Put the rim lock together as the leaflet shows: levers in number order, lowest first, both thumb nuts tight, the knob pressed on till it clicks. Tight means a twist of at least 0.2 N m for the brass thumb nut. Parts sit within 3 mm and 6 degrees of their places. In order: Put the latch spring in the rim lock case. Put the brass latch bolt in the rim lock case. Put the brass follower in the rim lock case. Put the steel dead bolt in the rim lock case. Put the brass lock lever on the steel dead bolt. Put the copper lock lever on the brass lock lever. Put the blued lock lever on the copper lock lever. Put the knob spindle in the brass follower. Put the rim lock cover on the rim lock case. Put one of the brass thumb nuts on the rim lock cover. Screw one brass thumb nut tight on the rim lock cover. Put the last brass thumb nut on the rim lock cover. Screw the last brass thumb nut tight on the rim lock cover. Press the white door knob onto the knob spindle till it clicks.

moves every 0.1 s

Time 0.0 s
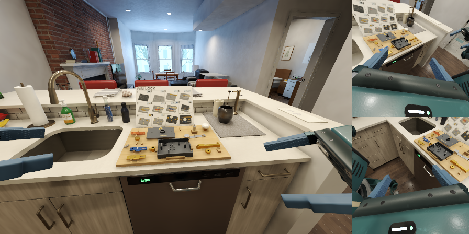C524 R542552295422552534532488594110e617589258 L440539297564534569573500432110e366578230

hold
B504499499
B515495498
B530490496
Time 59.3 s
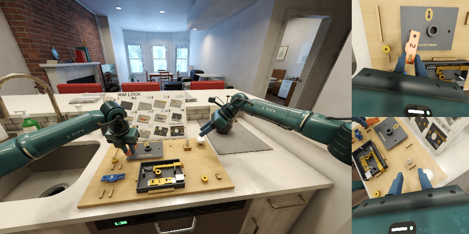C524 R525585380436575517526501597039e595545304 L448596358500596527600502492023e395555290

L515498492501481500500
L515499492501482500500
L515499491501482500500
L515499491501481500500
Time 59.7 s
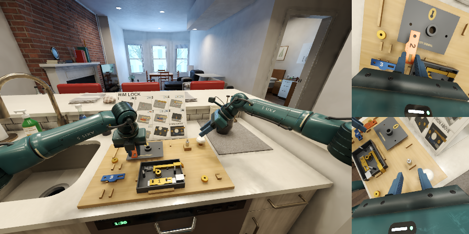C524 R525585380436575517526501597039e595545304 L455595354492596528598502520023e399554292

L515499492501481500500
L515499491501481500500
L515499491501481500500
L515499491501481501500
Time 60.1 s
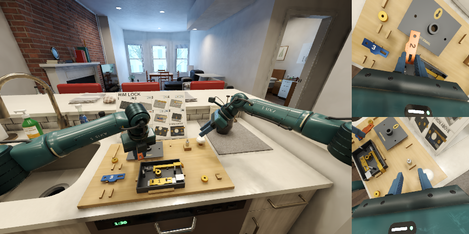C524 R525585380436575517526501597039e595545304 L461595351484595527588501548023e406554296

L515499491500481501500e518495508
L515499491500482500500e516488507
Re500499500 L515499491501482500500e516483506
L515499490501481501500e517479505
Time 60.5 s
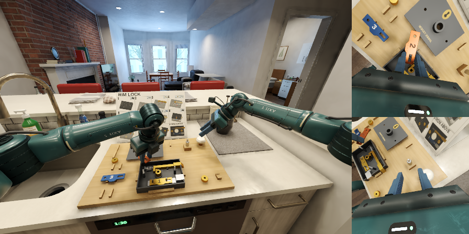C524 R525584380436575517526501597039e595544304 L468595346476595522571502570023e413549299

Re501498499 L516499490501481501500e520480505
L516498491501481501500e519484504
L515498490501482500500e520484504
L515499490500482501500e521481502
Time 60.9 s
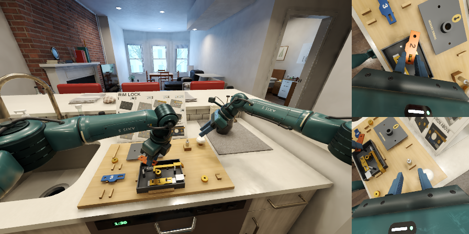C524 R525585380436575517526501597039e595544304 L473594343470594517551501586023e422542301

L516499490500481501500e523484502
L516499490501481501500e522490502
L516499490501482501500e522490501
L515498490500482501500e522489500
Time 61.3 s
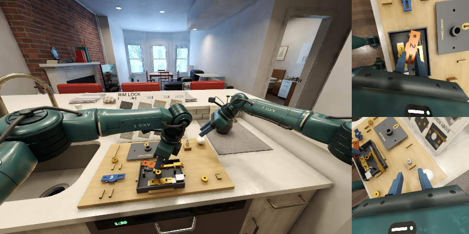C524 R525585380436575517526501597039e595544304 L481594338464593507522501598023e431536301

L516499490500481501500e521488498
L516502490501481501500e523485497
L514507491501484501500e520492498
L511512493500487500500e513502500
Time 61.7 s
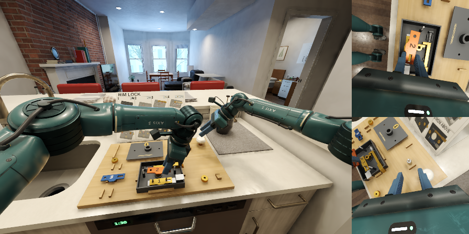C524 R525584380436575517526501597039e595544304 L487596334462593499495499600023e441531300

L507514495500491500500
L503513498
L502510500
L501506500500500500500
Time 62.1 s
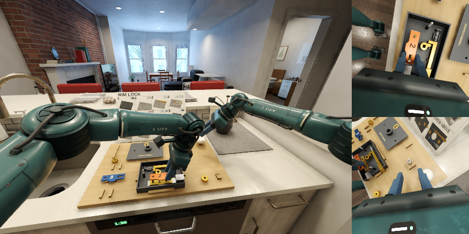C524 R525584380436575517526501597039e595544304 L489601333462593497490500599023e443534301

L500503500
hold
hold
L500500500
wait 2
L498503500
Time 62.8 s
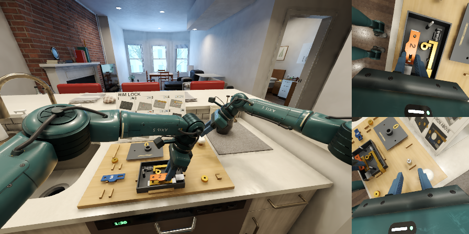C524 R525585380436575517526501597039e595544304 L489602333462593497489499599023e443534301

L497507501500500501500
L497509501
L499509500
L500508500
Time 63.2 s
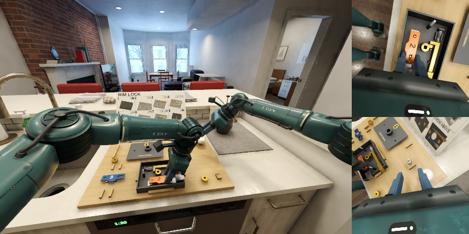C524 R525585380436575517526501597039e595544304 L488605333462592496489500599023e443536301

L500507500
L500505500
hold
hold
L500501500500500500510
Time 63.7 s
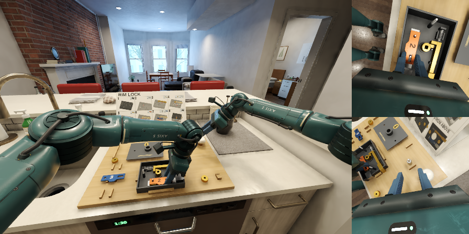C524 R525584380436575517526501597039e595544304 L488607333462592497489499599023e444537302

L500501500500500500505
hold
hold
L500493500
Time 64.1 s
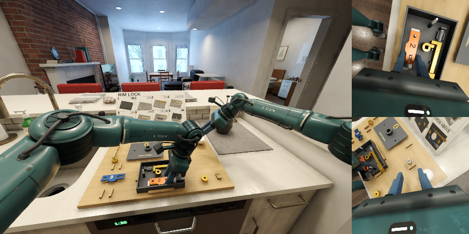C524 R525585380436575517526501597039e595544304 L488607333462592497489499599028e444537302

L500482500
L496475500500503500500
L490474500501508501500
L484479501502513503500
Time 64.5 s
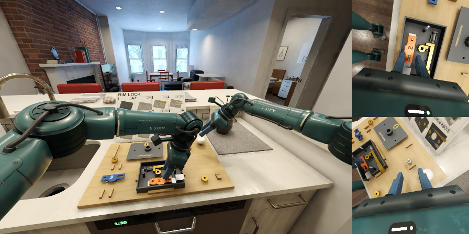C524 R525585380436575517526501597039e595544304 L486600333461592498493499600028e441532301

L480488501502516503500
L478495501502518503500
L477498502503518504500
L478498502503518504500
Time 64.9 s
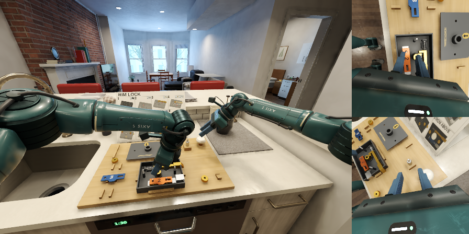C524 R525585380436575517526501597039e595544304 L478595333458590511518496598028e432526299

L478498501503518504500
L478498501503518503500
L478498501502518503500
L479498502502518504500
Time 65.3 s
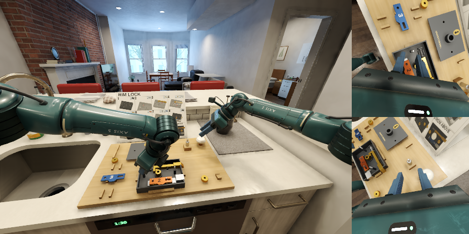C524 R525585380436575517526501597039e595544304 L467594334460587528548494588028e421523296

L480499502503517504500
L479498501503517504500
L479498501503518503500
L479498501503518503500
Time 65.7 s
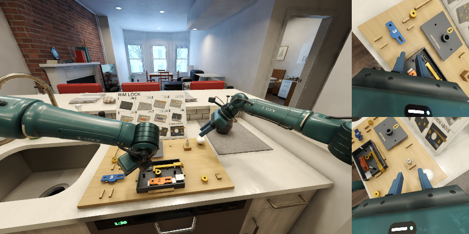C524 R525585380436575517526501597039e595544304 L458593335465583542570493571028e409521291

L479498501502518504500
L480498501502518504500
L480498501503518504500e472496480
L479498501503517503500
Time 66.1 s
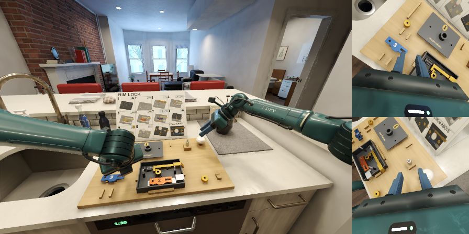C524 R525585380436575517526501597039e595544304 L449592335474580554587496549028e397520283

L480498500503517503500
L480499500503518504500
L480501501502518504500
L482505500502515503500
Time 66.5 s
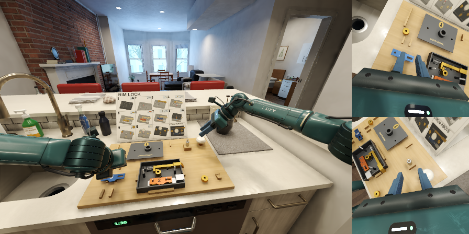C524 R525584380436575517526501597039e595544304 L440592335486577562597499524028e384522273

L486511500502512502500
L491514500501508502500e487516491
L496513500e492515498
L499510500500501500500
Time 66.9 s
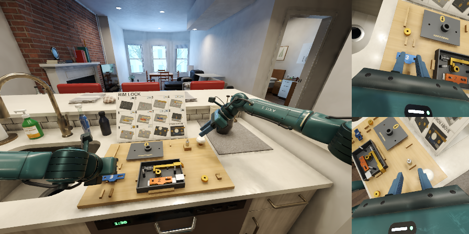C524 R525584380436575517526501597039e595544304 L436597335492575565599501511028e377528268

L499506500
L500503500
L500502500
hold
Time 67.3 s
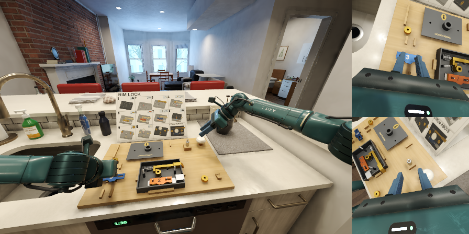C524 R525584380436575517526501597039e595544304 L436599335492575565599501511028e377530268

hold
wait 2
L500500500500500500540
L500500500500500500540
L500500500500500500540
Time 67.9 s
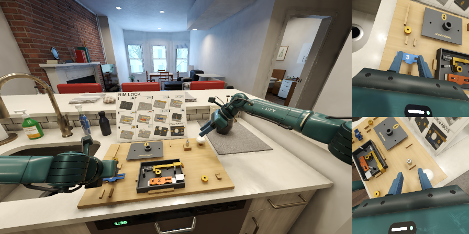C524 R525584380436575517526501597039e595544304 L436599335492575565599501511043e377530268

L500500500500500500540
L500500500500500500540
L500500500500500500540
L500500500500500500532
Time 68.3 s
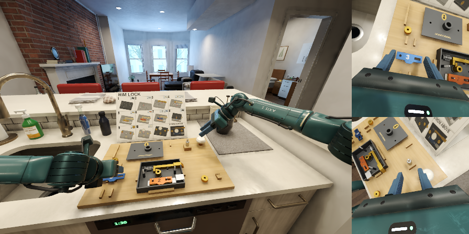C524 R525584380436575517526501597039e595544304 L436599335492575565599501511079e377530268

hold
hold
hold
hold
hold
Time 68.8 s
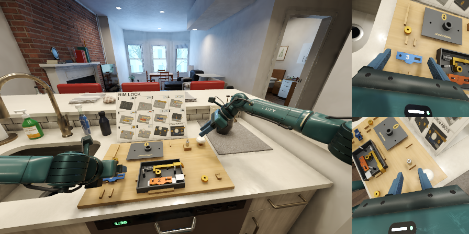C524 R525584380436575517526501597039e595544304 L436599335492575565599501511098e377530268

L500505502
L501514505
L501519507
L500517506
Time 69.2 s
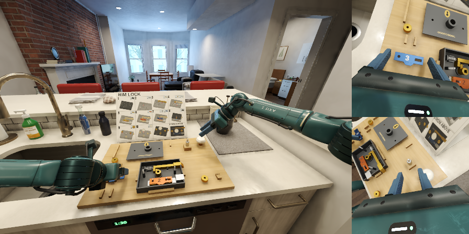C524 R525585380436575517526501597039e595544304 L436605337492576565599501511098e378533271

L499511503
L500505501
hold
L500500500
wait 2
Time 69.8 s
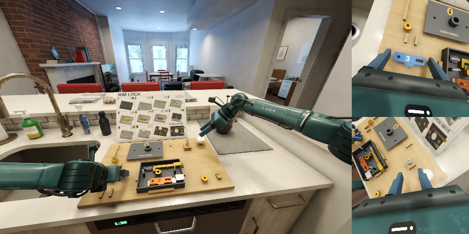C524 R525584380436575517526501597039e595544304 L436607338493575565599501511098e378534272

L500500500500500500460
L500500500500500500460
L500500500500500500460
L500500500500500500460
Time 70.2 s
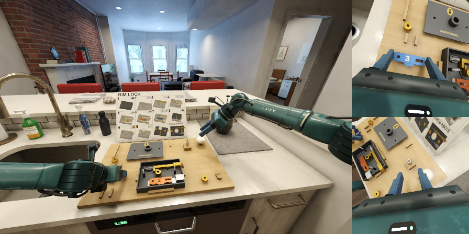C524 R525584380436575517526501597039e595544304 L436607338493575565599501511084e378534272

L500498500500500500490
L501488500500500500490
L504478500500500500490e502486497
L516475498e510482505
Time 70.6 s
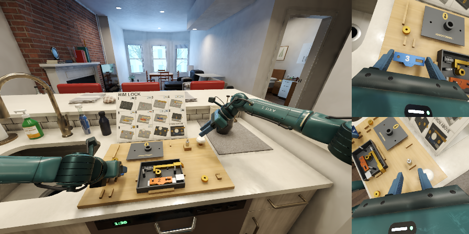C524 R525584380436575517526501597039e595544304 L438601338492575565599501511083e379532271

L530477497e520483516
L543484497e529486526
L550492496e537490532
L553497495e543493533
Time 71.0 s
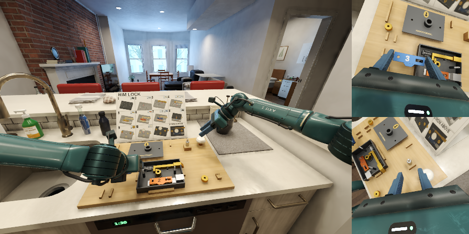C524 R525584380436575517526501597039e595544304 L456595336492575565599501511083e391525281

L554497495e546495531
L553497496e547497527
L549499496e545499522
L536507497e534504516
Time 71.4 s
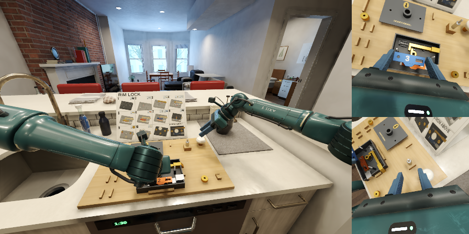C524 R525585380436575517526501597039e595544304 L478595334492575565599501511083e411524293

L522514498
L509515499
L503511500
L501507500
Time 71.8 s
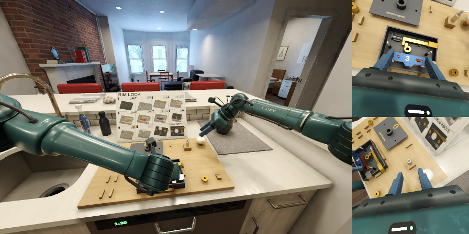C524 R525585380436575517526501597039e595544304 L482600334492575565599501511083e418528296

L500504500
L499502500
hold
hold
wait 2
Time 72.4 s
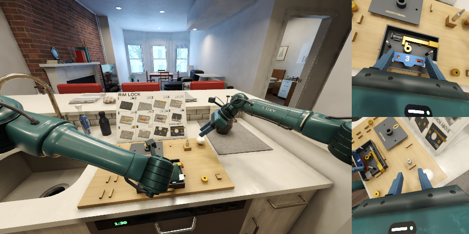C524 R525585380436575517526501597039e595544304 L482601334492575565599501511083e417528297

L500504499
L500508499
L500510499
L499509500
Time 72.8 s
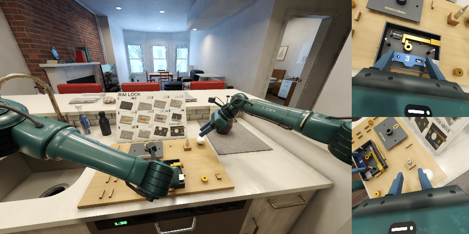C524 R525585380436575517526501597039e595544304 L482604333492575566599501510083e418530297

L499506500
hold
hold
R500500500500500500493 L499500500499500500510
